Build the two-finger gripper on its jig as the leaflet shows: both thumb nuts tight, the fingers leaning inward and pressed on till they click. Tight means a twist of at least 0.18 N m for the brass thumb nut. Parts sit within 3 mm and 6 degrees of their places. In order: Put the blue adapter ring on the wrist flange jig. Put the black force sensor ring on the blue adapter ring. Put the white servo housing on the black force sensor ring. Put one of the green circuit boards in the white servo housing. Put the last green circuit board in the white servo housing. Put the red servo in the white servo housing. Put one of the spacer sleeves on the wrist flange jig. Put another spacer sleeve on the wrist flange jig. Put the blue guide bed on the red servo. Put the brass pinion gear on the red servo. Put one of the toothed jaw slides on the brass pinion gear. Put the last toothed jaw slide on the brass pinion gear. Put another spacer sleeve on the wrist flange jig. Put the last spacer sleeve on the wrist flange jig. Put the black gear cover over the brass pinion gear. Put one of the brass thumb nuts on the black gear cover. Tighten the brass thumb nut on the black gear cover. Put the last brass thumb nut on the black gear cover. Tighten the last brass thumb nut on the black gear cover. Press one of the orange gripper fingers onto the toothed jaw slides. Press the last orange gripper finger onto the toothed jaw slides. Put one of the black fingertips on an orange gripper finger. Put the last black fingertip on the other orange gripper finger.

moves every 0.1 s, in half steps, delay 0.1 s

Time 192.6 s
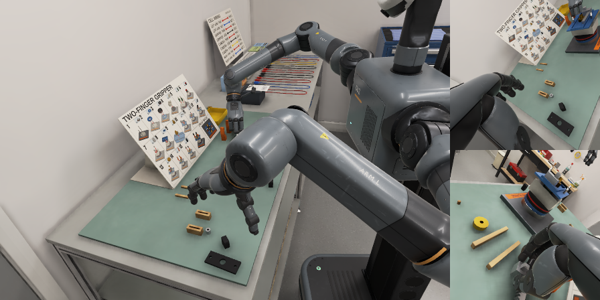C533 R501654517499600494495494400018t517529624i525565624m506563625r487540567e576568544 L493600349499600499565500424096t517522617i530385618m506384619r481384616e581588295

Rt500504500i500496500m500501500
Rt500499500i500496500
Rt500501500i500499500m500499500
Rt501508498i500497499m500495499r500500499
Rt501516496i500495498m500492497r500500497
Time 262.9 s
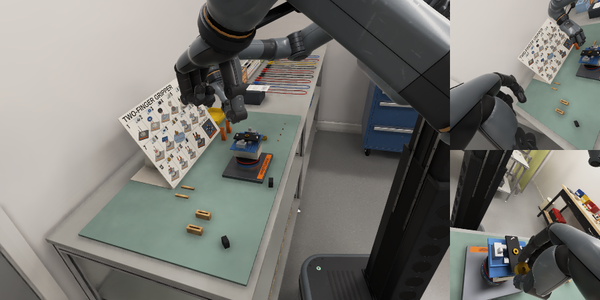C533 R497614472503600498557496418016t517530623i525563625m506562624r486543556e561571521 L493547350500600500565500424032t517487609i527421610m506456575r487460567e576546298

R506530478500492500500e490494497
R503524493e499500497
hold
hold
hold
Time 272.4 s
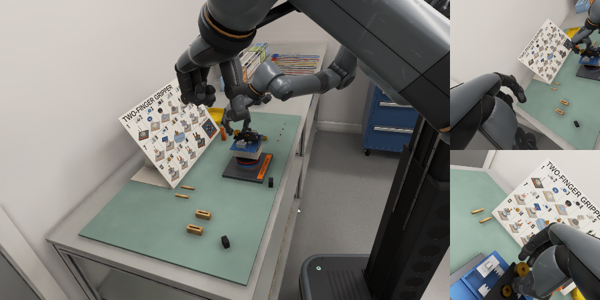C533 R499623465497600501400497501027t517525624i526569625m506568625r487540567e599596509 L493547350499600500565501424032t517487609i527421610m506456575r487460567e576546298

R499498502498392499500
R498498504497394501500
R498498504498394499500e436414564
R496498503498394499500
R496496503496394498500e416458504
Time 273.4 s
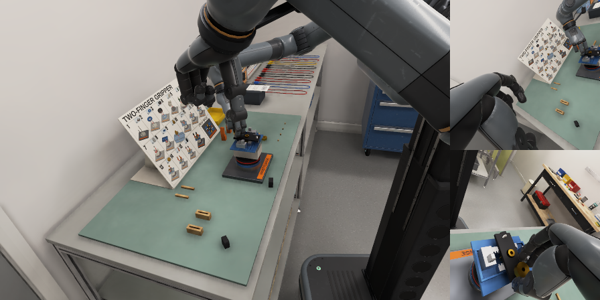C533 R499622466500600496540497409027t517525624i526569625m506568625r487540567e566568528 L493547350499600500565500424032t517487609i527421610m506456575r487460567e576546298

R500502500501464498500t500506500i499493500m500495500
Ri499493500m500495500
R502500501500498500500t500501500i499493500m500494500
Ri500498499m500494500
Rm500494500
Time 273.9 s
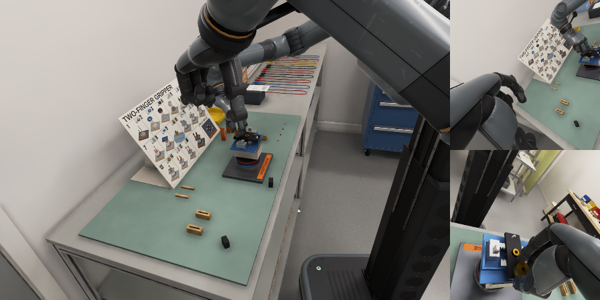C533 R499622466501600496560496420019t516527624i525563626m506561625r487540567e559567523 L493547350499600500565501424032t517487609i527421610m506456575r487460567e576546298

Rt501508498i499493498m500498498r500500499
Rt502514496i499489497m500496497r500500497
R499500502501502498500t502517495i499488497m500495496
R501500503500522500500t502513497i499490498m500495498r500500497
R502500501502544501500i499490497r500500497
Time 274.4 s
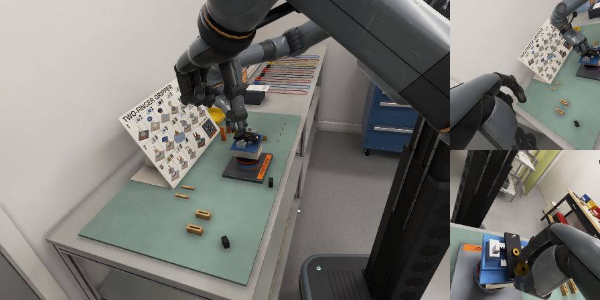C533 R499623466502600497555496416016t516529624i525563626m506560624r487540564e560567524 L493547349500600500565500424032t517487609i527421610m506456575r487460567e576546298

R502500501502572501500t502513497i499489497r500500497
R501502503500596500500t503515496m500494498r500500497
R501502503499606502500t503517495i499489496m500494497r500500497
R503502504499608502500t503518495i499488496
R503502504499606502500r500501498
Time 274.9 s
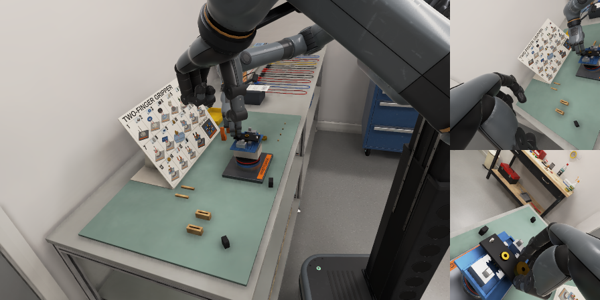C533 R499623466499600497482497402016t516529624i525563625m506560624r487540559e576569533 L493547350500600500565501424032t517487609i527421610m506456575r487460567e576546298

R502502501499604502500m500493497e579536498
R503500499499602502500
R503500499499602502500r500501499
R501502498499604502500
R501502498502608501500
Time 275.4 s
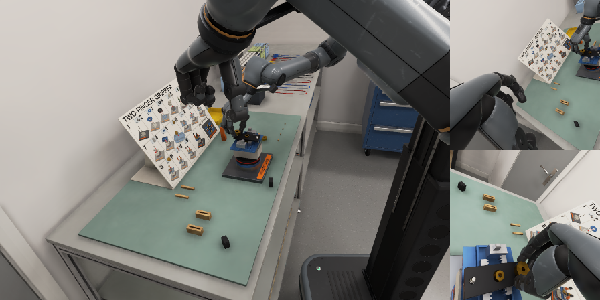C533 R499623466497600498405496468016t515529624i525563625m506560624r487542557e598586525 L493547350500600500565500424032t517487609i527421610m506456575r487460567e576546298

R501500498502610501500t504517495r500501499
R501500498502608501500
R499502497502606501500
R499500497502608501500t503516496i499489497m500494498
R500500496503592499500t501508498i500495499m500498499e453518404
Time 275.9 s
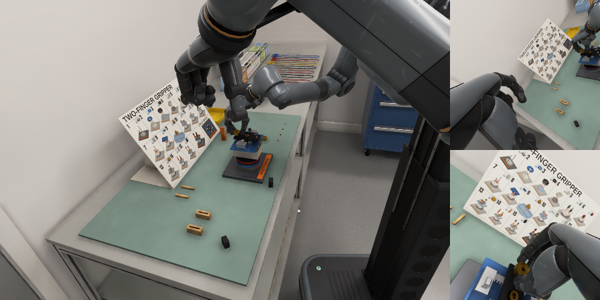C533 R499623466496600501417496556016t516528624i525562625m506560624r486543556e596600501 L493547350500600500565500424032t517487609i527421610m506456575r487460567e576546298

R500500496501570498500t500501500i500501500m500501500
R499500497500542500500t500499500i500501500m500501500
R501500498500516500500t501499500i500502500m500501500
R501500498t501498500i500502500m500502500
Rt501496500i500504500m500503500
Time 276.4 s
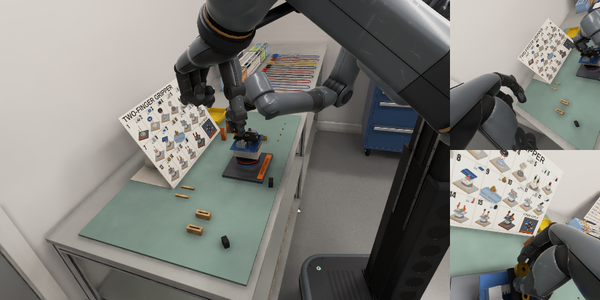C533 R499623465497600503449496586021t515527624i525565626m506563625r486543556e589602484 L493547350500600500565500424032t517487609i527421610m506456575r487460567e576546298

Ri501505499m500506499r500498505
Rt501499500i500503499m500505500r500499505
Rt501501500m500503500r500499505
R500498500500484500500r500499505
R500494500500460500500r500499505
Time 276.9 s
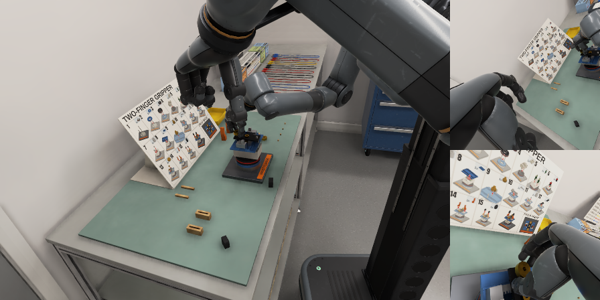C533 R498623465498600503445496584028t517524624i526569625m506569624r487541563e589602485 L493547349500600500565501424032t517487609i527421610m506456575r487460567e576546298

R502496501500432500500e531494573
R504498502500408500500r500500502
R503500504500396500500
R501500503500392500500i500499500e535454612
R499498502497392501500
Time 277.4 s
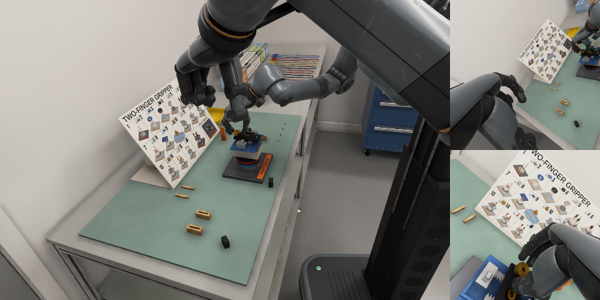C533 R499623465497600502401496515028t517524624i526569625m506569625r487540567e598596510 L493547350499600500565501424032t517487609i527421610m506456575r487460567e576546298

R500498500497392501500
R500498500498394499500
R499498502498396499500
R498500504498398499500
R498500504498400499500e431428538
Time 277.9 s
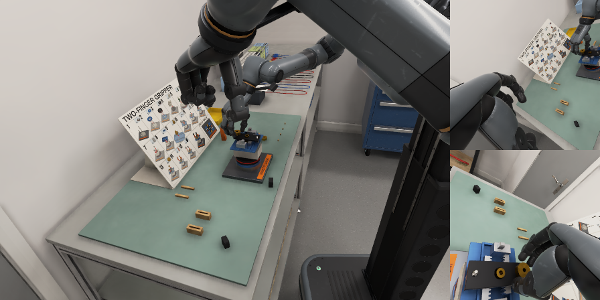C533 R499623465497600499434497425027t517524624i525568625m506569625r487540567e590574535 L493547350499600500565501424032t517487609i527421610m506456575r487460567e576546298

R496498503498398499500
R497496501496394498500e416476486
R498494499496392498500
R496496498499392497500
R496498498499402497500
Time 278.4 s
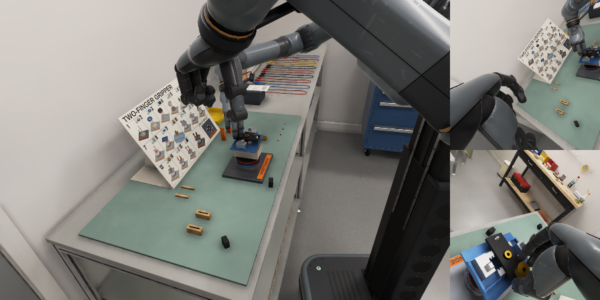C533 R499622466500600497526497404027t517524624i525568625m506569625r487540567e567567530 L493547350499600500565500424032t517487609i527421610m506456575r487460567e576546298

R499500497499424497500
R501502498501452498500t500506500i499495500m500495500
hold
R500500500500496500500t500506500i499494500m500495500
R502500501t500500499i500499500m500495500
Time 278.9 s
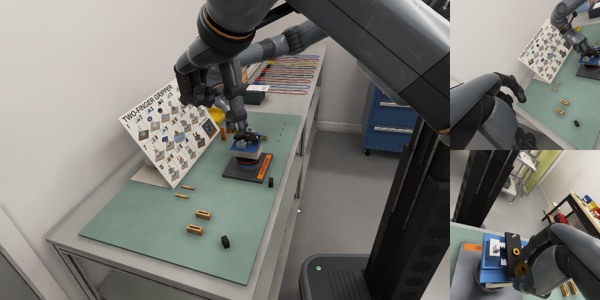C533 R499623466502600497561496421020t517528624i525564625m506564625r487540567e558566523 L493547350500600500565500424032t517487609i527421610m506456575r487460567e576546298

Rm500495500
Rm500495500
Rt501508499i500495499m500499499r500500499
R499500502t501514497i499493498m500498498r500500497
R499500502500512500500t501514497i499493498m500497498
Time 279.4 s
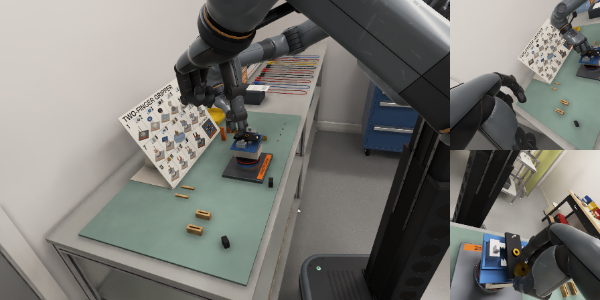C533 R499623466502600497561496421017t516529624i525564625m506561625r487540565e558566523 L493547349500600500565501424032t517487609i527421610m506456575r487460567e576546298

R500500500500534500500m500495498r500500497
R502500501500562500500t502512497i499492498r500500497
R502500501500588500500t503513497r500500497
R502500501500602500500t503514496r500500497
R502502501501606503500t503516496i499491497m500494497r500500497
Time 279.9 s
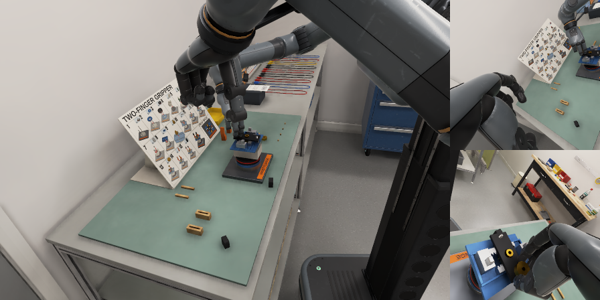C533 R499623466501600497511497401017t516529624i525563625m506561624r487540561e568568530 L493547350500600500565501424032t517487609i527421610m506456575r487460567e576546298

R502502501501606503500i499490497
R502502501499606502500r500501498
R503502499499602502500e574550485
R501500498499602502500r500501499
R501500498499604502500
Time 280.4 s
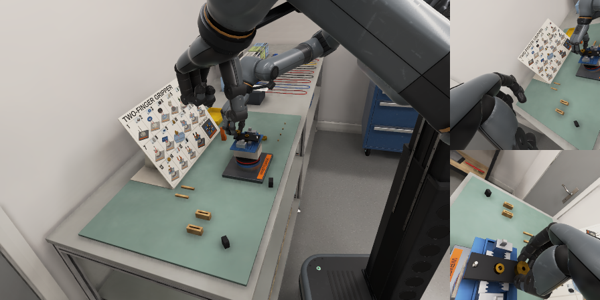C533 R499623466498600498423497436016t516530624i525564625m506561624r487541558e590573535 L493547350500600500565500424032t517487609i527421610m506456575r487460567e576546298

R501500498501606503500t503516495r500501499
R499500497502608501500
R499500497502608501500
R499500497502608501500
R499500497503608499500
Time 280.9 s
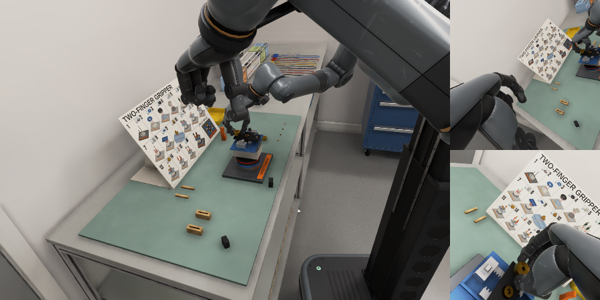C533 R499623466497600500408497540016t516529623i525563625m506561624r486542557e597598505 L493547350500600500565500424032t517487609i527421610m506456575r487460567e576546298

R497500496503600499500t502510498i499494499m500496499e449526395
R499500497503580499500t500502500i500499500m500499500
R499498497503554499500t500499500i500501500m500501500
R499500497503526499500t501499500i500502500m500501500
Rt501499500i500502500m500502500
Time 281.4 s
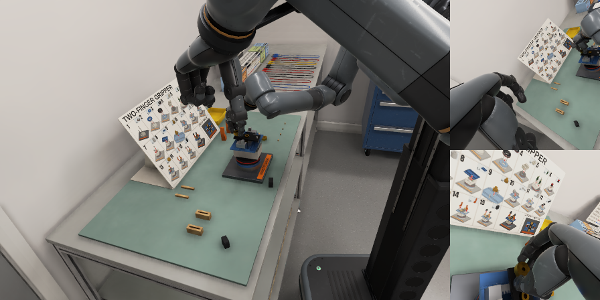C533 R499623465498600503449496586020t515527624i525564625m506563625r486542557e588602487 L493547350500600500565500424032t517487609i527421610m506456575r487460567e576546298

Rt501498500i500503500m500502500
Rt501496499i500504499m500504499
Rt500497499
R500500500t500499500i500502500m500503500r500499503
R500498500500492500500t501501500r500498506
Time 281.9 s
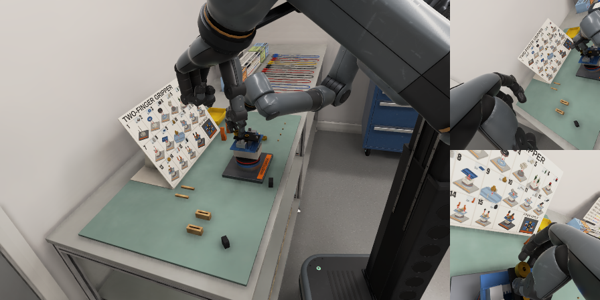C533 R499623465498600503449496586028t516524623i526569624m506567624r487542557e588602486 L493547350500600500565500424032t517487609i527421610m506456575r487460567e576546298

R502496501500470500500r500498506
R502496501500444500500t501501500i500499500r500499506
R501496503500418500500r500500504e539484590
R501498503498400499500
R501500503498392499500r500500501
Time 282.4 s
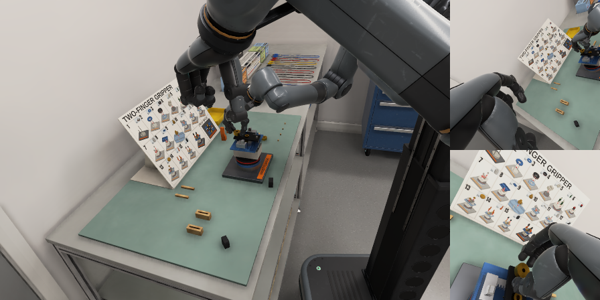C533 R499623465497600503414496551027t517525623i525569625m506568624r487540566e593600498 L493547349500600500565501424032t517487609i527421610m506456575r487460567e576546298

R502500501497392501500r500500501e526444612
R502498501497392501500
R500498500498392499500
R497498501497396501500
R498498504497398501500
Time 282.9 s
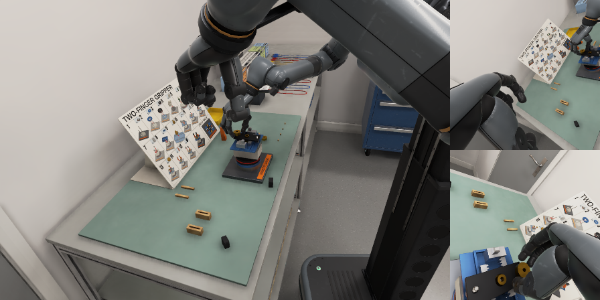C533 R499623465497600499416497446027t517525623i525569625m506568624r487540567e594579531 L493547350499600500565501424032t517487609i527421610m506456575r487460567e576546298

R498498504498398499500e433416547
R498498504498398499500
R497496501498396499500e420472490
R496496498498392499500
R497496496499390497500
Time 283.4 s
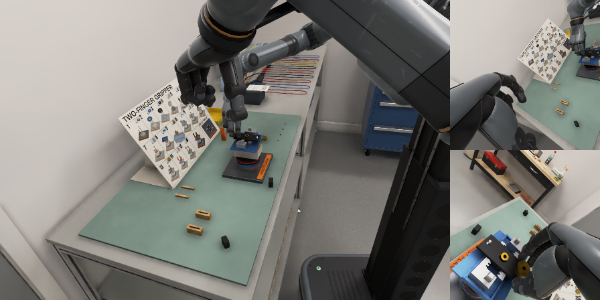C533 R499623466498600497498497400027t517525623i525569625m506568624r487540567e574566534 L493547350499600500565500424032t517487609i527421610m506456575r487460567e576546298

R498496499499396497500
R498500499499416497500
R499502497499440497500t500503500i500496499m500497500
R501500498501468498500t500504500i499494499m500496500
Rt500504500i500495500m500495500
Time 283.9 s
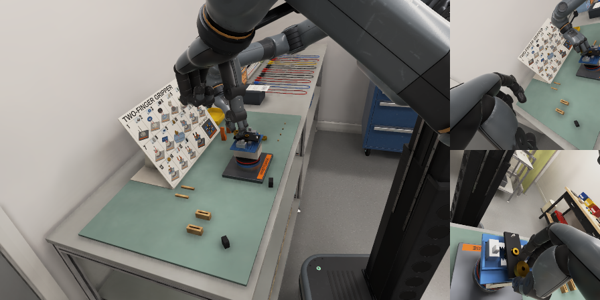C533 R499623465502600496560496420023t517526623i525566624m506567624r487540567e559565525 L493547349500600500565500424032t517487609i527421610m506456575r487460567e576546298

Rt500499500i500499500m500495500
Ri500502500m500495500
Rm500495500
Rt500504500i500498500m500499500
Rt501508498i500495499m500498498r500500498
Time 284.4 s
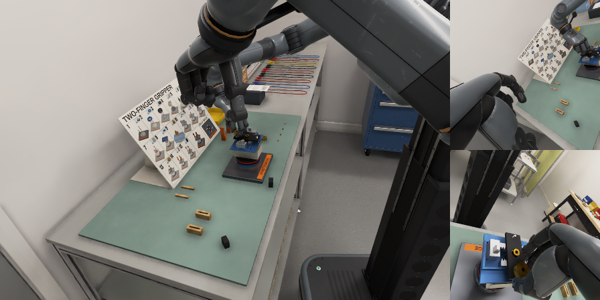C533 R499623466502600497561496421021t517526623i525566625m506561625r487540567e558565524 L493547350499600500565501424032t517487609i527421610m506456575r487460567e576546298

R499502502500506500500r500500497
R499502502500526500500t501507498m500497498r500500497
R502500501500550500500t501508498i500496499m500496498r500500497
R502500501499576502500t501509498i500495499m500495498r500500497
R502500501499598502500t501511498i500494499r500500497
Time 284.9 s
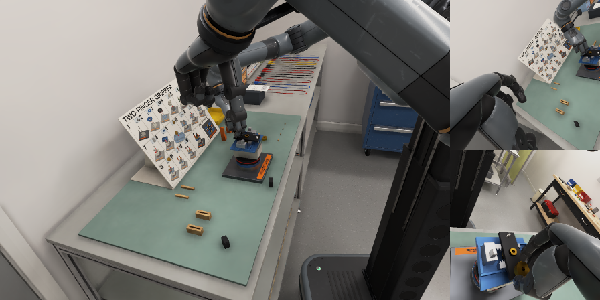C533 R499623466501600497529497404017t517528623i525564624m506561624r487540562e566566529 L493547350500600500565500424032t517487609i527421610m506456575r487460567e576546298

R504500502500608500500t501512497i499493498m500495498r500500497
R502502501500606500500t502514497m500494498r500500497
R502502501499602502500
R503502499499600502500r500501498
R504502497499600502500i499492498
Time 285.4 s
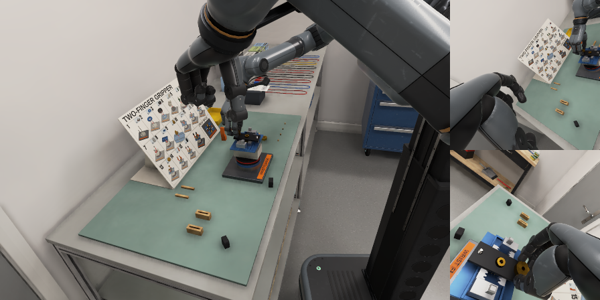C533 R499623466498600498444497417016t516530623i525564624m506561624r487540558e583567538 L493547350500600500565501424032t517487609i527421610m506456575r487460567e576546298

R502500496499602502500e562588446
R502500496501604503500r500501499
R501500498502608501500
R499500497502610501500
R499500497502610501500
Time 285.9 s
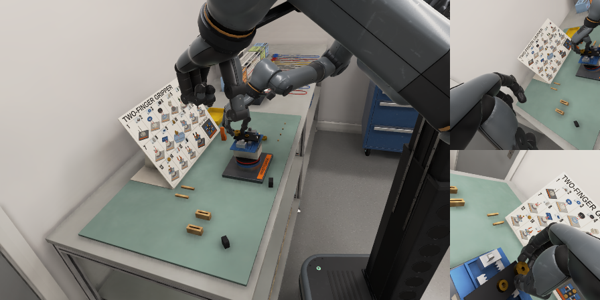C533 R499623466497600500401497510016t516529623i525564625m506561624r487542556e597592516 L493547350500600500565500424032t517487609i527421610m506456575r487460567e576546298

R499500497502608501500e465550388
R499500497503606499500t502512497i499494498m500495498r500501500
R497500496503590499500t501505499i500497499m500498499
R497500496503568499500t500499500i500501500m500501500r500499500
R499500497503540499500i500502500m500501500r500499500
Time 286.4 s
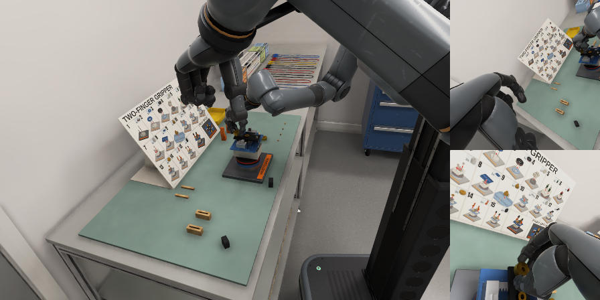C533 R499623466497600502440497580018t515528624i525564624m506561624r486543556e590601493 L493547350499600500565500424032t517487609i527421610m506456575r487460567e576546298

Rt501499500i500502500m500502500
Rt501498500i500502500m500502500
R501500498500500500500t501497500i500503500m500503500
Rt501497500
Rt500499500m500503500r500499503
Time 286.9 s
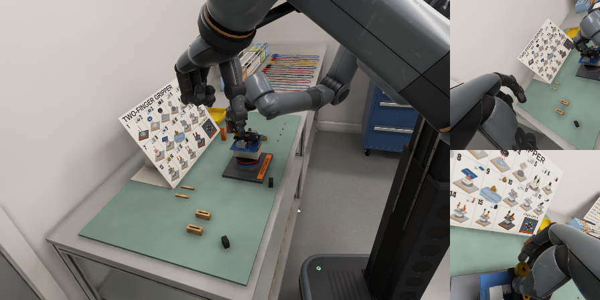C533 R499623465498600503449496586025t516525624i525567624m506565625r487542556e587601487 L493547350499600500565500424032t517487609i527421610m506456575r487460567e576546298

R500498500500482500500m500503500r500499505e506498525
R500494500500458500500t500501500r500499505
R501496503500430500500r500499506
R503498504500406500500r500500505e544476601
R503500504498394499500
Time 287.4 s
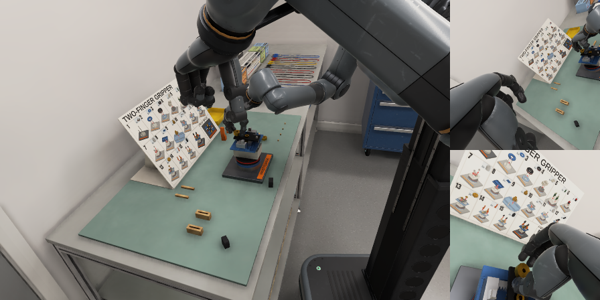C533 R498623465497600503420496560027t516525624i525568624m506569625r487540564e591600497 L493547349500600500565501424032t517487609i527421610m506456575r487460567e576546298

R502500501498392499500r500500502
R500498500497392501500e518434609
R500498500497392501500
R499498502498392499500
R498498504498396499500
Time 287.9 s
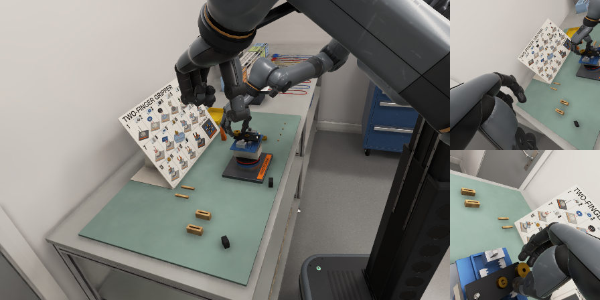C533 R499623465497600500407497462027t516525624i525568624m506569625r487540567e596585526 L493547350499600500565501424032t517487609i527421610m506456575r487460567e576546298

R498498504498400499500
R496498503498402499500e433430528
R496498505498400499500
R497496501496396498500
R497494496496392498500
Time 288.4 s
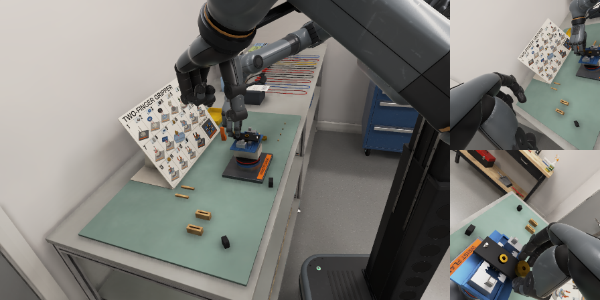C533 R499623466499600498486497401027t516525624i525568624m506569625r487540567e576563537 L493547350499600500565501424032t517487609i527421610m506456575r487460567e576546298

R497496496498390499500
R498500499499404497500
R498502499499424497500
R499502497501452498500t501506500i500496500m500495500
R501500498503478499500
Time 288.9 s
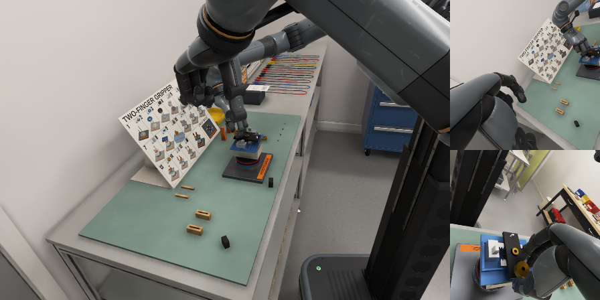C533 R499623466501600496558496418027t516525624i525568624m506568625r487540567e559564526 L493547349500600500565500424032t517487609i527421610m506456575r487460567e576546298

Ri500495500m500495500
R502498501500500500500t500499500i500498500m500495500
Ri500501500m500495500
Ri500501500m500495500
Rt501506499i500497499m500499499
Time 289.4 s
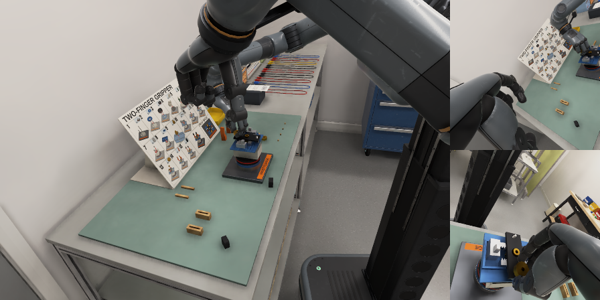C533 R499623466502600497562497421020t516526624i525566625m506561625r487540567e557563524 L493547350500600500565500424032t517487609i527421610m506456575r487460567e576546298

Rt501511498i500495499m500498498r500500498
Rr500500497
Rt501510497i500495499m500496498r500500497
R502500501500512500500t501511497i500494499m500495498r500500497
R502500501500534500500m500494498r500500497
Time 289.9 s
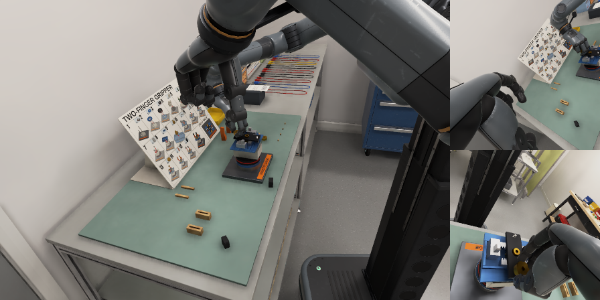C533 R499623466501600497559497419017t516529623i525564625m506561625r487540563e558563525 L493547350500600500565500424032t517487609i527421610m506456575r487460567e576546298

R502500501500562500500t502511497r500500497
R502500501500588500500t503513497i499493498r500500497
R502500501499602502500t503512497i500494498
R502502501499610502500t502514496i499493498m500494497r500501498
R502502501500608500500t502515496i499492498m500493497r500501498
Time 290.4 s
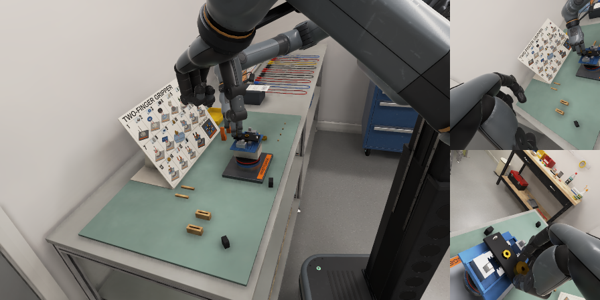C533 R499623466499600497492497400016t516529624i525564625m506561625r487540559e572564534 L493547350500600500565500424032t517487609i527421610m506456575r487460567e576546298

R503502499499602502500t502516496
R504502497499598502500r500501499
R504500497499598502500i499492497e565576467
R502500496499598502500
R502500496501604503500
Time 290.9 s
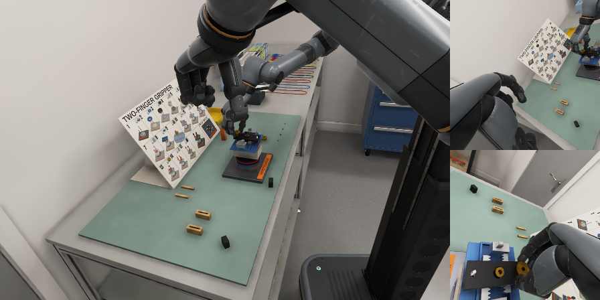C533 R499623466498600498414497449016t515530624i525564625m506561624r487542557e591573536 L493547350500600500565500424032t517487609i527421610m506456575r487460567e576546298

R500500496502608501500
R499500497502608501500
R499500497502608501500t504516495r500501499
R497500496502608501500e459550387
R497500496503604499500t503511497i500494499m500495498
